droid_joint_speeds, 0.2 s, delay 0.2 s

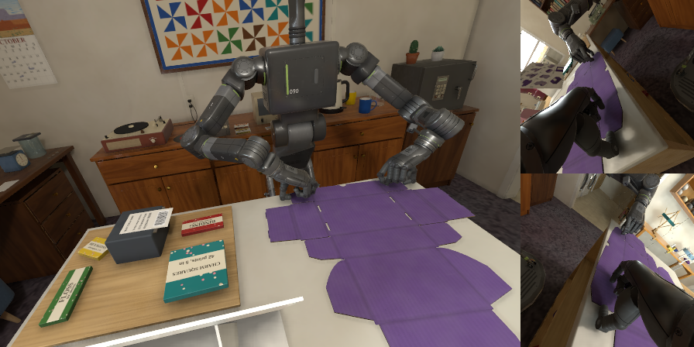R joints 37 43 -44 101 85 -68 -47, 417 -133 -1, 1 10 -100, 13 99 10, 30, tips 16 16 107, 16 78 107, 7 44 74, -10 40 66, -21 39 59. L joints 34 41 -34 95 86 -75 -68, 446 177 1, 16 -11 -98, 6 99 -10, 29, tips 15 -16 107, 16 -78 107, 6 -44 74, -10 -40 66, -22 -39 60. Torso joints 340. Base. Camera 1023 -314 458, -87 9 -49, 16 98 -10

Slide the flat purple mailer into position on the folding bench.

[-0.06, 0.12, 0.04, 0.08, 0.10, -0.04, -0.13, 0.70, 0.006, 0.003, -0.001, 0.000, 0.000, 0.000, 0.000, 0.000, 0.000, 0.000, 0.000, 0.000, 0.000, 0.000, 0.000, -0.01, 0.08, -0.14, 0.19, 0.05, 0.04, 0.41, 0.71, 0.005, 0.003, 0.000, 0.000, 0.000, 0.000, 0.000, 0.000, 0.000, 0.000, 0.000, 0.000, 0.000, 0.000, 0.000, -0.003, 0.000, 0.000, 0.00]
